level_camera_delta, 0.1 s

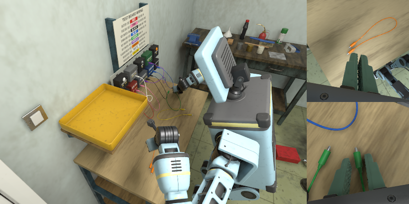R 200 961 1222, -18 79 59, 96 0 29, 23. L 15 704 486, -17 90 41, 92 0 39, 4. Base. Camera 981, 0 66 75, 100 -1 0

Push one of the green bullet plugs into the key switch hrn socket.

R500502502500500500477 L500500500500500500503 B500500500
